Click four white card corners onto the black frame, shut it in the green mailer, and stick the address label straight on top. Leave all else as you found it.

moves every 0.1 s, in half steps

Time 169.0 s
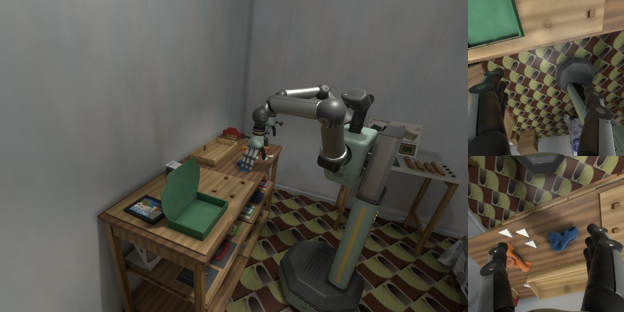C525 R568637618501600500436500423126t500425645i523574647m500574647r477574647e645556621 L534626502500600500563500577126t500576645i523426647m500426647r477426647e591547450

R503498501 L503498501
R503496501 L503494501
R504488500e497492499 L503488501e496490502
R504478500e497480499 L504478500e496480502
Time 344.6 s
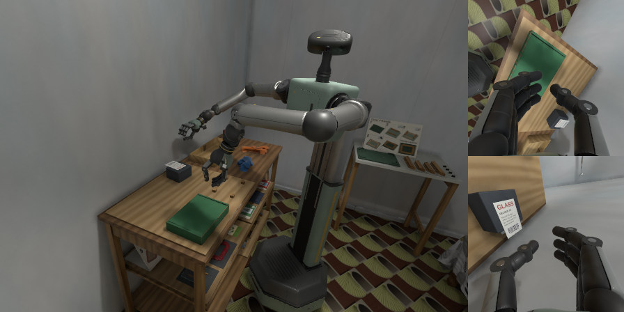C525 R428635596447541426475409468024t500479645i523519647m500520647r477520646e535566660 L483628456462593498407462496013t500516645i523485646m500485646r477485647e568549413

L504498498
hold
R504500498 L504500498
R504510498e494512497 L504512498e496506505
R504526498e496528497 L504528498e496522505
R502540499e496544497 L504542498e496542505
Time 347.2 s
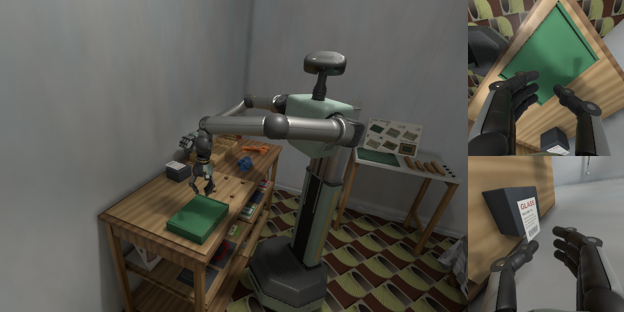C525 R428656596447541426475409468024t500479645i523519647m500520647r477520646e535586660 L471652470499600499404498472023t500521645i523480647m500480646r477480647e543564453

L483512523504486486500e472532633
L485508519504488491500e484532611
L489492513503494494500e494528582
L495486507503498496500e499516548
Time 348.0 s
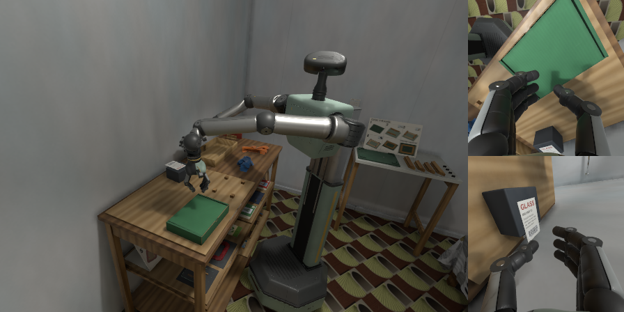C525 R428656596447541426475409467024t500479645i523519647m500520647r477520646e535586660 L466652475508600503407509465023t500521645i523480647m500480646r477480647e539569478

hold
hold
hold
L508498498
L510498497
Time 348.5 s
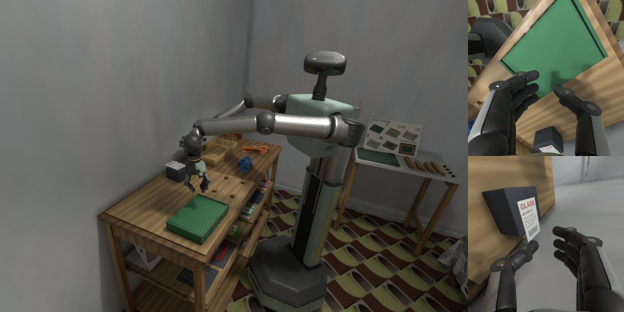C525 R428656596447541426475409468024t500479645i523519647m500520647r477520646e535586660 L467652475508600503407509465023t500521645i523480647m500480646r477480647e539569478

L510498497
hold
hold
hold
R491510500499502503500 L517500486500502504500t500497500i500503500m500502500r500503500e502480458
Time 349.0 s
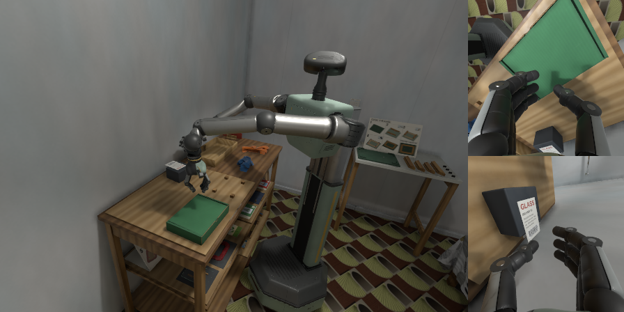C525 R428656596447541426475409468024t500479645i523519647m500520647r477520646e535586660 L467652475508600503407509465023t500521645i523480647m500480646r477480647e539568477

R480526501496502505500 L530500475498506508500t500495500i500505500m500504500r500505500e511454410
R470538500494500506500 L535494468495512516500e525452373
R463548499493500508500 L537492467493516522500t500497499i500501500m500501500r500501500e537466367
R462552502491500509500 L536488465494518526500t500494498i500503499m500503499r500503499e546470378
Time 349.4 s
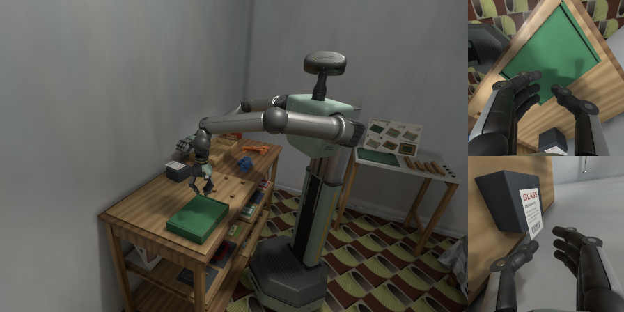C525 R421664596445535425479406471024t500479645i523519647m500520647r477520646e529595653 L472651469497600499404497472016t500517645i523484647m500484646r477484647e544559451

R469556501492502506500 L537492467494518526500t500499500i500501500m500499500r500501500e549476397
R474552489 L538492469495516525500m500501500
R478548476 L538494466495518525500t500502501
R479524470 L537492464497518524500
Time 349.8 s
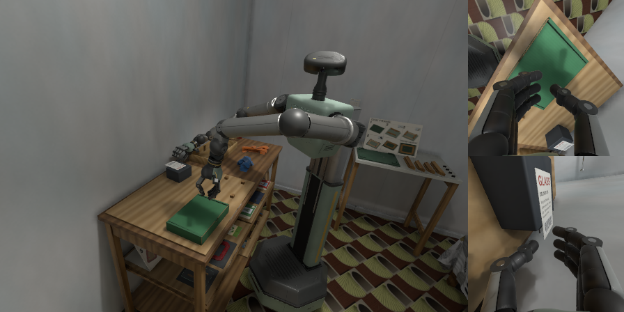C525 R414676594443531424481405475024t500479645i523519647m500520647r477520646e523607642 L479650462477597496404477485014t500516645i523485646m500484646r477485647e556554430

R482508471 L537494464499516523500
R484496475 L532494471499512519500
R488496477 L524494478499508512500
R490498481 L514496488501504506500
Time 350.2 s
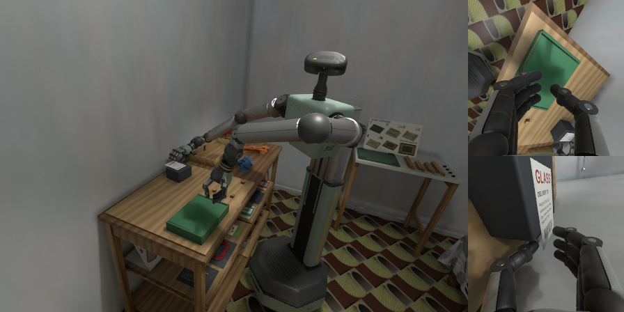C525 R410677588443531424481405475024t500479645i523519647m500520647r477520646e520610637 L485648455463593497407463494014t500516645i523485647m500485646r477485647e567553417

R490498485
R494498489
hold
R504496500
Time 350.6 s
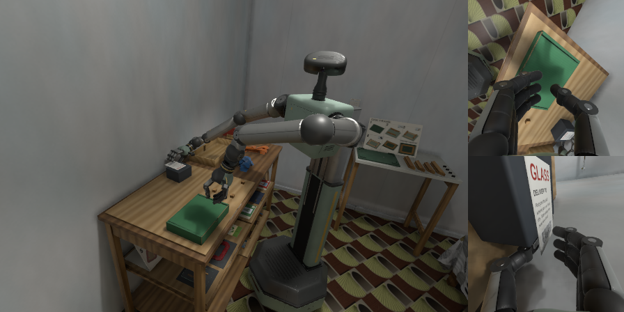C525 R408677586443531424481405475024t500479645i523519647m500520647r477520646e518611635 L485648455463593498407463494014t500516645i523485647m500485646r477485647e568553416

Rt500502500i500498500m500498500r500499500
Rt500505500i500495500m500495500r500495500
Ri500495500
Rt500505500i500495500m500495500r500495500
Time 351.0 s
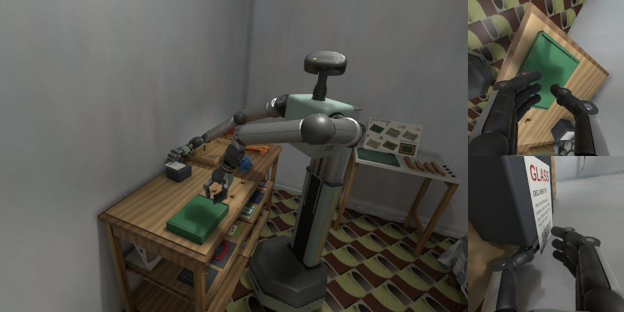C525 R409677587443531424481405475017t500482645i523516647m500517647r477517646e518610635 L485648455463593498407463494014t500516645i523485647m500485646r477485647e568553416

Rt500505500i500495500m500495500r500495500
Rt500505500i500495500m500495500r500495500
Rt500505500i500495500m500495500r500495500
Rt500505500i500495500m500495500r500495500
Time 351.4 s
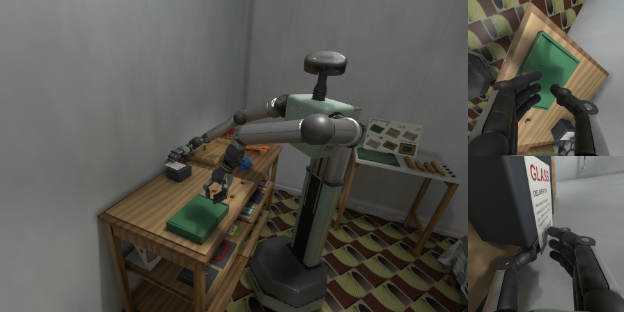C525 R409677586443531424481405475007t500487645i523511647m500511647r477512647e518610635 L485648455463593498407463494014t500516645i523485647m500485646r477485647e568553416

Rt500505500i500495500m500495500r500495500
Rt500505500i500495500m500495500r500495500
Rt500505500m500495500r500495500
Rt500502499i500498499m500499499r500499499
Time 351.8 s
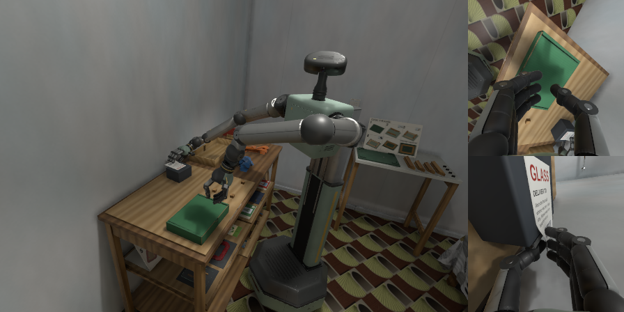C525 R409677586443531424481405475000t500491645i523507647m500507647r477506647e518610635 L485648455463593498407463494014t500516645i523485647m500485646r477485647e568553416

Rt500505497i500497498m500497498r500499499
hold
Rt500506497i500495498m500495498r500498499
Rm500494498
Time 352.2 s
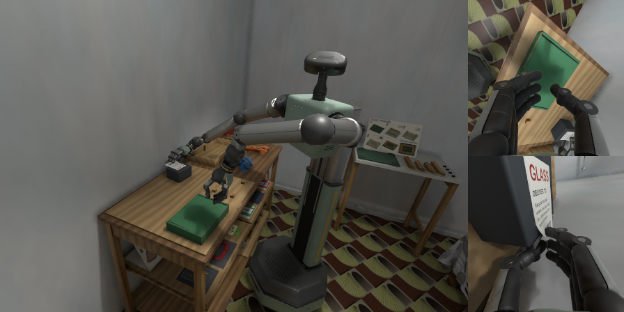C525 R409677586443531424481405475000t500492644i523507647m500508647r477505646e518610635 L485648454463593498407463494014t500516645i523485647m500485646r477485647e568553416

hold
R503496501t500505498 L500498500
R502496504 L498498501
hold
L502500499
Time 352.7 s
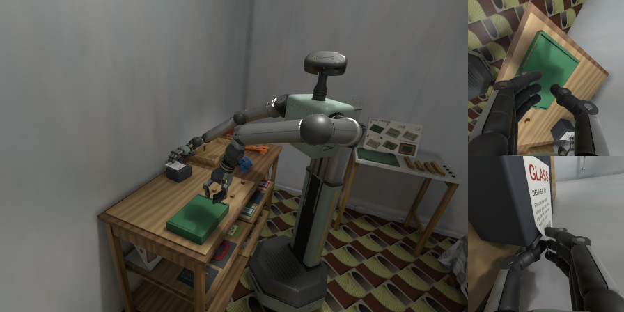C525 R409677586443531424481405475000t500493644i523506647m500507647r477504645e518610635 L485648455463593498407463494014t500516645i523485647m500485646r477485647e568553416

hold
R501498502501500502500
R501494502
R501486502
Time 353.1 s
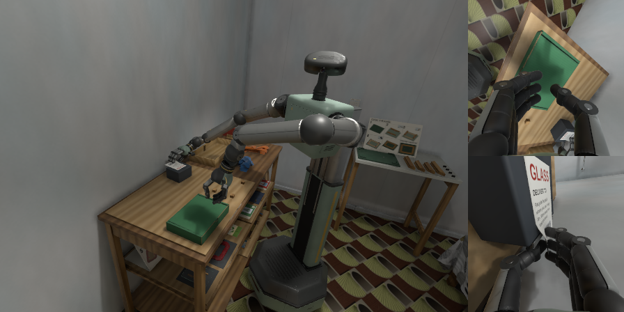C525 R409677586443531424482405475000t500493644i523506647m500507647r477504645e518610635 L485649455463593498407463494014t500516645i523485647m500485646r477485647e568554416

R501474502
R501460502
R506446499
R516434491i500499500
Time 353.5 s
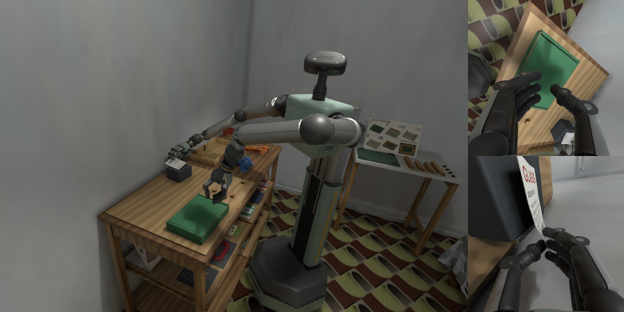C525 R409670587443531424482405475000t500493644i523504646m500507647r477504645e520605640 L484649455463593498407463494014t500516645i523485647m500485646r477485647e568554416

R519440490
R512468493
hold
R501498497
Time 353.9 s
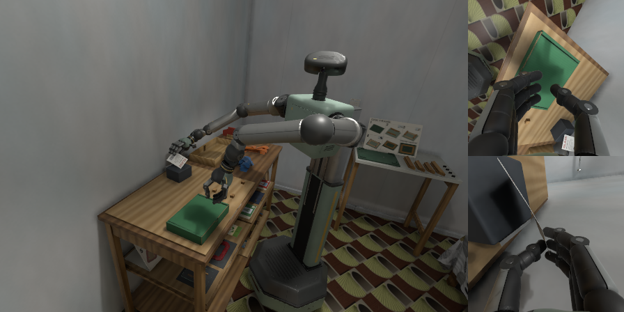C525 R411662586443531424482405475000t500493644i523504646m500507647r477504645e522600645 L485648455463593498407463494014t500516645i523485647m500485646r477485647e568554416

hold
R505486497
R508460494
R515444476498500501500
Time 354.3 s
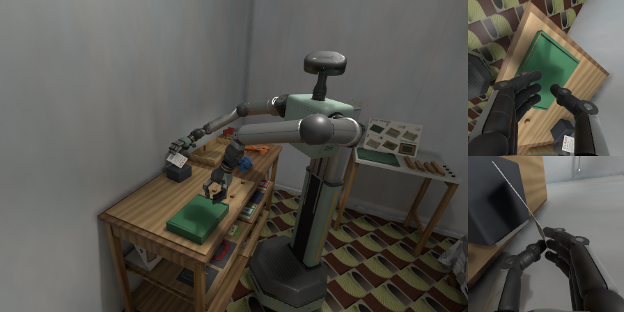C525 R411659585443531424482405475000t500493644i523504646m500507647r477504645e523598647 L484649455463593498407463494014t500516645i523485647m500485646r477485647e568554416

R531448447496500502500
R544470422497500504500
R548488408497500504500e505496504
R552502406496500502500e494504494
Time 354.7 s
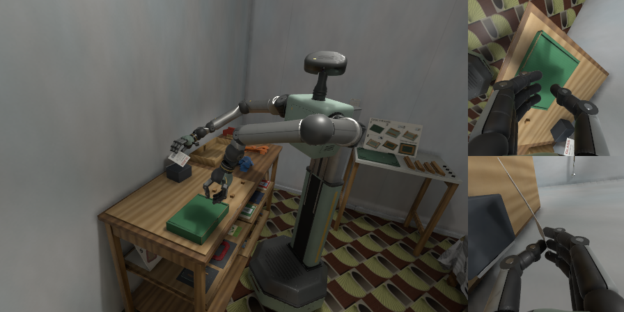C525 R419653570442529424484404477000t500493644i523504646m500507647r477504645e525594650 L485649455463593498407463494014t500516645i523485647m500485646r477485647e568554416

R553506404495500503500 L502498499
R553506404496500505500
R552506406496500505500
R551504405
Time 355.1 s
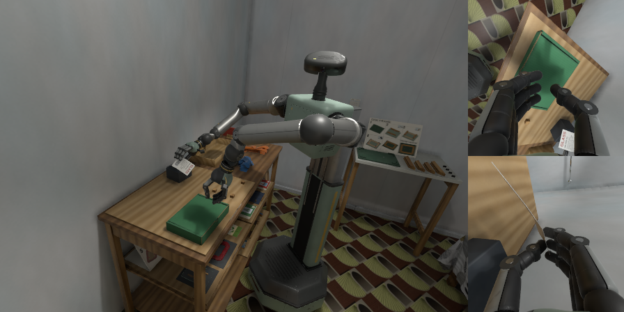C525 R430654550442525423486403480000t500493644i523504646m500507647r477504645e524598648 L485649455463593498407463494014t500516645i523485647m500485646r477485647e568554416

R551506405497502504500
R551506405496502505500i500501500m500493497e479530466
R552506406
R550504407497500504500
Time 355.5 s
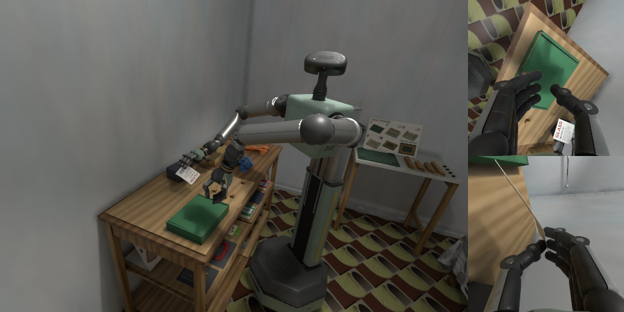C525 R440656529440522423488402482000t500493644i523505646m500507647r477504645e521604642 L485649455463593498407463494014t500516645i523485647m500485646r477485647e568554416

R552506406496500502500i500499499
R554506405495500503500i500497498m500494497
R550506407496502505500e482544441
R552506406497502504500e484544436
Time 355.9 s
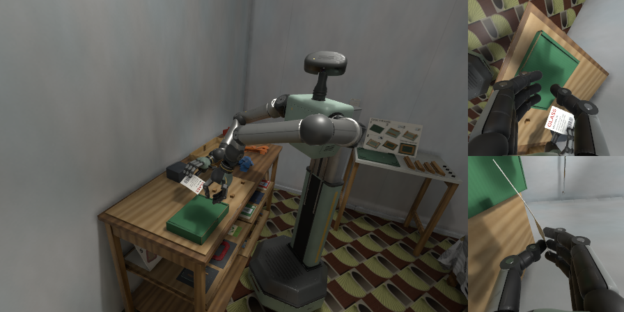C525 R451657509439518423490402485000t500493644i523504645m500507647r477504645e517614631 L485648455463593498407463494014t500516645i523485647m500485646r477485647e568554416

R553506404497500504500e486546432
R552508406497500504500i500499500e491548428
R550506407497502504500e495548423
R546504416496502502500e500540428
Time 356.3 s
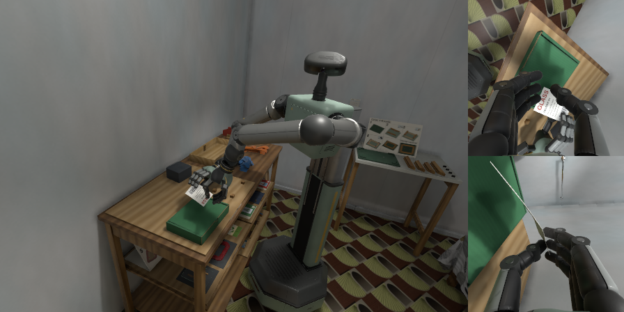C525 R461659489438515423492401487000t500493644i523504646m500507647r477504645e516624616 L485649455463593498407463494014t500516645i523485647m500485646r477485647e568554416

R538504435
R527508458501500502500
R511520483506498506500
R504528498512498510500
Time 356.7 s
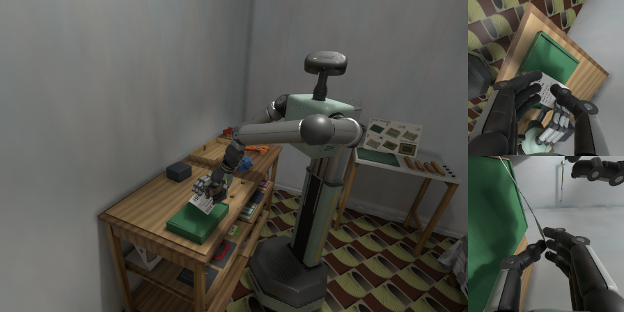C525 R467662479438514423494401486000t500493644i523504646m500507647r477504645e516629607 L485649454463593498407463494014t500516645i523485647m500485646r477485647e568554416

R499530503518500508500
R499528503523500508500 L504504503
R498526501524498510500 L510518506
R498522501524498512500 L516534512
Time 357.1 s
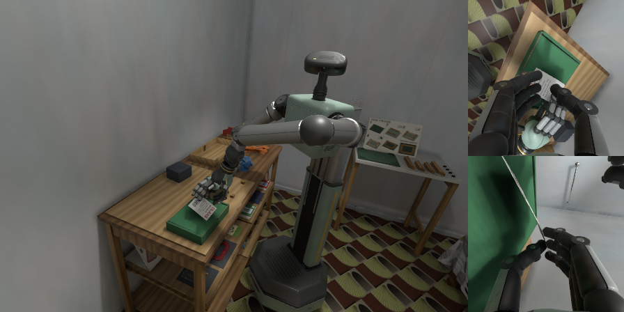C525 R466668479438522425502404471000t500493644i523504646m500507647r477504645e516628606 L485650455463593498407463494014t500516645i523485647m500485646r477485647e568555416

R499518503525498514500e486488487 L520548516
R499516503525498516500e486488487 L523556517
R496514502525498516500 L523556517
R498512501525498516500 L521548518
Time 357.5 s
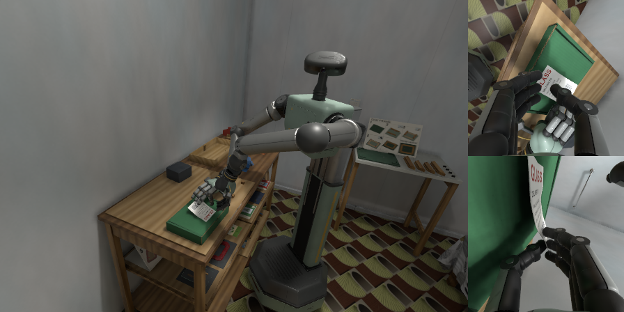C525 R465673479436528429513412454000t500493644i523504646m500507647r477504645e513626604 L489662458463593498407463494014t500516645i523485647m500485646r477485647e566561416

R497510504523498517500 L517538514
R499508503519498515500 L512526510
R501504502
R501500502503500501500
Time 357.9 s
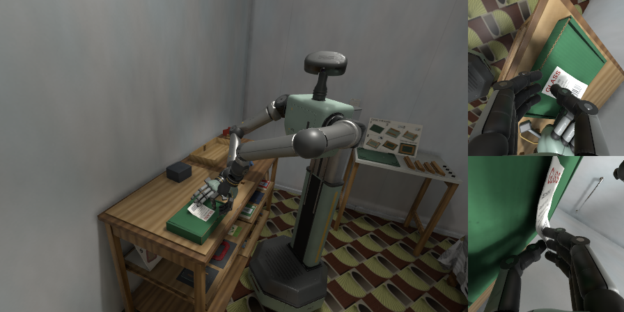C525 R465675480434531431522420443000t500493644i523504646m500507647r477504645e512626602 L492668460463593498407463494014t500516645i523485647m500485646r477485647e565565416

R503498501
hold
hold
hold
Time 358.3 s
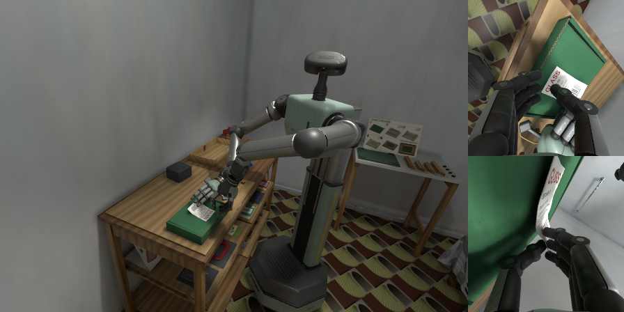C525 R465675480434531432521421443000t500493644i523504646m500507647r477504645e512625602 L492668460463593498407463494014t500516645i523485647m500485646r477485647e565564416

L501498502
hold
hold
hold
L488502504e487498514
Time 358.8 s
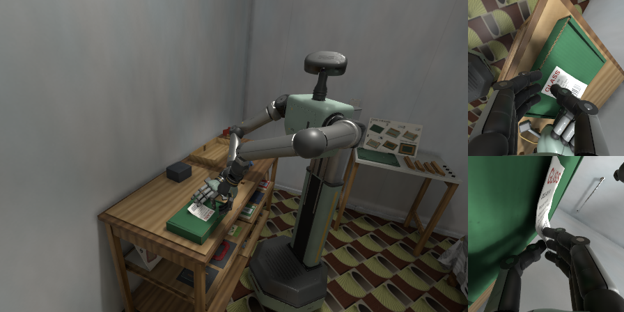C525 R465675480434531432521420443000t500493644i523504646m500507647r477504645e512625602 L491668461463593498407463494014t500516645i523485647m500485646r477485647e565564416

L473508510
L459512513
L452516517
L452520517
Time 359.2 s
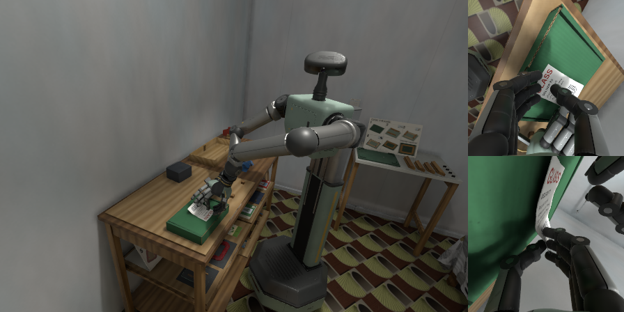C525 R465675480434531432521420443000t500493644i523504646m500507647r477504645e512626602 L483671463463593498407463494014t500516645i523485647m500485646r477485647e559566422

L457526514
L472526511
L485524506
L495522503
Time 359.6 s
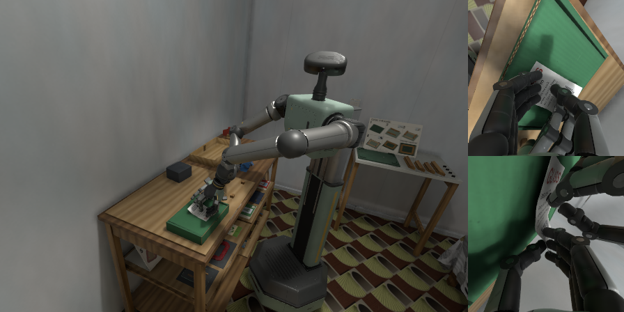C525 R465675480434531432521420443000t500493644i523504646m500507647r477504645e512625602 L476677465463593498407463494014t500516645i523485647m500485646r477485647e554571428

L500520500
L503518501
L503518501m500500501
L503518501r500497501
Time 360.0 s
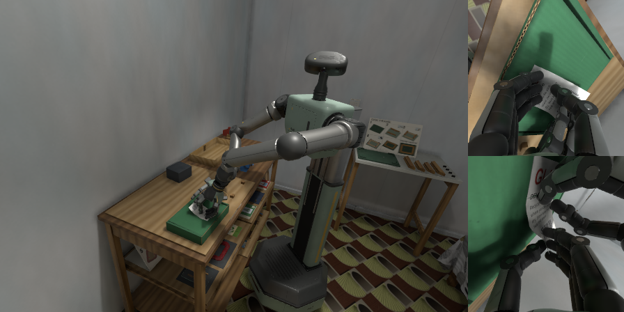C525 R465674480434531432521420443000t500493644i523504646m500507647r477504645e512625602 L476679465462593498407462494012t500516645i523488645m500487645r477488645e554573429

Li500497502
Li500495502m500496503r500494503
Lm500495503r500493503
Li500494503m500494503r500492503
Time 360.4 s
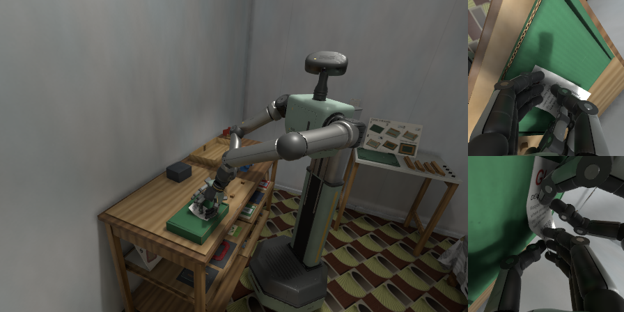C525 R465675480434531432521420443000t500493644i523503646m500507647r477504645e512626602 L476680465463593498407463494010t500516645i523488645m500489645r477489645e554574429

L500514500i500493503m500493503r500491504
Rt500503499m500495498 Lm500492504
Rt500501500m500498500 Li500492503m500492504r500490504
Rt500499500i500501500m500501500 Li500492503m500491503r500490504
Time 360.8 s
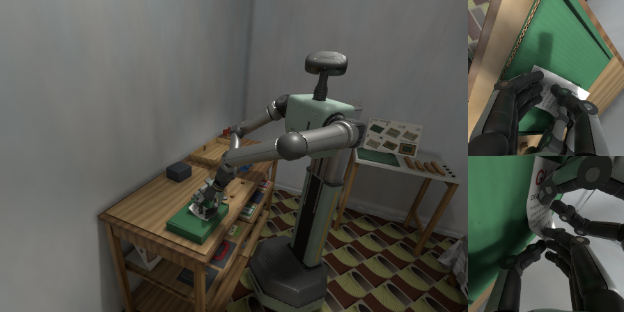C525 R465675480434531432521421443000t500493644i523503646m500507647r477504645e512626602 L476679465462593498407462494011t500516645i523487646m500488646r477488645e554573429

Rr500501500 Li500492503m500491503r500490504
Rt500499500i500502500m500501500r500502500 Li500492503m500491503r500489504
Rt500498500i500502500m500501500 Li500492503m500491503
Rt500496500i500504500m500503500r500504500 Li500492503m500490503r500489504
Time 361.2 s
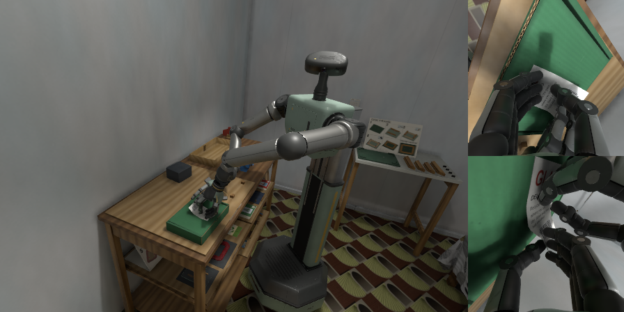C525 R465675480434531432521420443000t500491644i523505645m500509647r477505645e512626602 L476679465462593498408462494012t500516645i523486646m500487646r477487646e554573429

Rt500492500i500509501m500507500r500508501 Li500491503r500489504
Rt500491500m500506500r500508501 Lr500488504
Rt500491500i500507501 Lm500490504
Rt500493500r500504501
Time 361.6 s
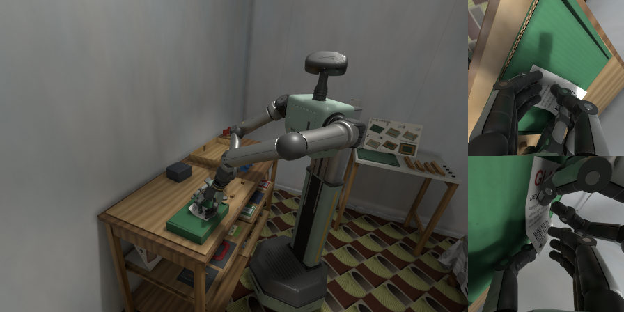C525 R465675479434531431521420443013t500483645i523513646m500514647r477513646e512626602 L475679465462593498408462494013t500516645i523485646m500486646r477486646e554573429

Rt500495500 Lr500488504
R499500503503500501500 Li500492503m500490503
R501500502515500503500t500499500
R501500502526502506500
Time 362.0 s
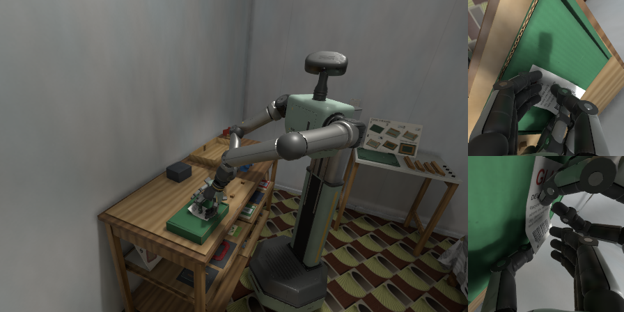C525 R465675479434533433522423440018t500479645i523515647m500515647r477514647e512625601 L475679465462593498408462494013t500516645i523485647m500485647r477485646e554573429

R501500502531502506500t500501500e484480483 Li500492503m500490503r500488504
R501502502532502505500t500502500
R499502503533502507500t500502500
R498502501533502507500t500502500 Lm500490503
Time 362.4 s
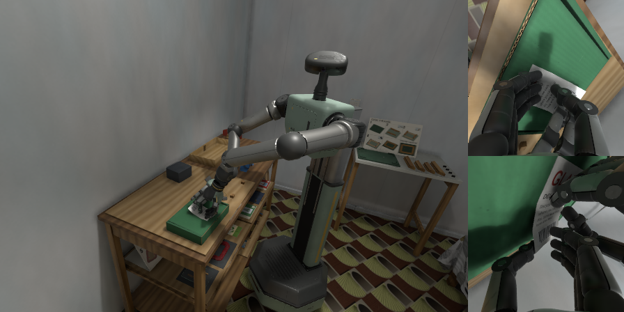C525 R465675480431544443525441424016t500481645i523515647m500515647r477514647e509621598 L475679465462593498408462494014t500516645i523485647m500485647r477485646e554573429

R499500498532502505500t500502500
R499500498532502505500t500502500
R497500499532502508500
R496498500527500508500
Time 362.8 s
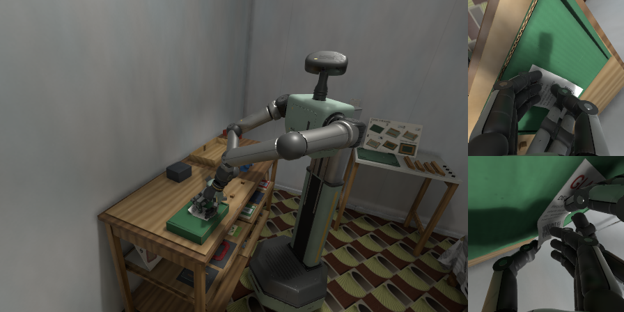C525 R464676480428553455527462412015t500483645i523515647m500515647r477514647e507620592 L475679465462593498408462494014t500516645i523485647m500485647r477485646e554573429

R491498505517500507500 Lr500488504
R490500507509500504500
R487500509
R483500511500500500500
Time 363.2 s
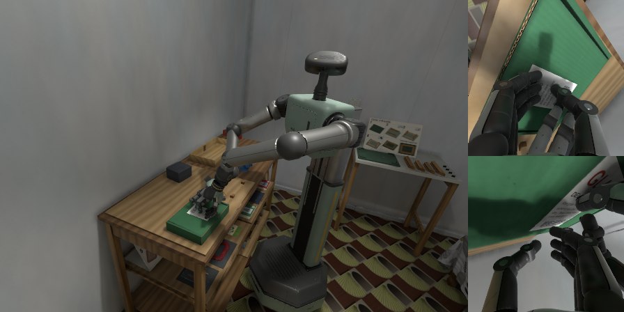C525 R462676481426554460528471409014t500483645i523515647m500515647r477514647e507619591 L475679465462593498408462494014t500516645i523485647m500485647r477485646e554573429

R481498515497500499500
R479496516496500497500
R475490520487500493500
R476488522477500492500e500494538
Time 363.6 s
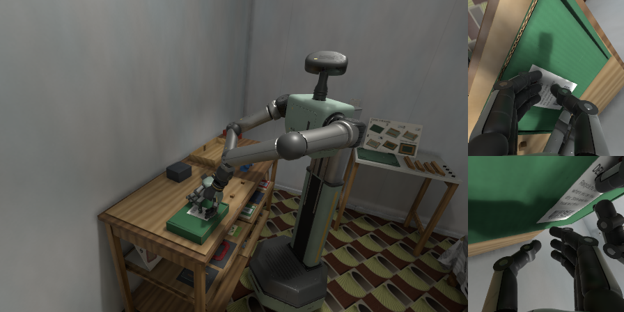C525 R457675485427553457527466410014t500483645i523515647m500515647r477515647e507619596 L475679465462593498408462494014t500516645i523485647m500485647r477485647e554573429

R483492516484500495500
R494496506 Li500493502
hold
hold
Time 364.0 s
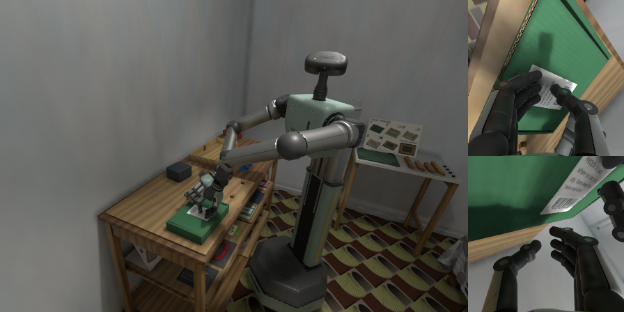C525 R455673487428552454526459413014t500483645i523515647m500515647r477515647e507618600 L475679465462593498408462494014t500516645i523485647m500485647r477485647e554573429

hold
Lr500487504
R499502498
R497504499
hold
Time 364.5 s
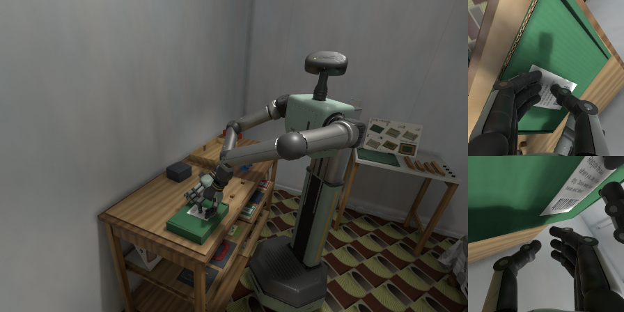C525 R455674487428552454526459413014t500483645i523515647m500515647r477515647e507618599 L475679465462593498408462494014t500516645i523485647m500485647r477485647e554573429

hold
hold
R502490524t500497500i500504500m500503500r500504500 L506516503
R503478553t500494500i500507500m500507500r500507500 L505512509
R505466577t500490500i500510500m500510500r500510500 L492510515m500490503
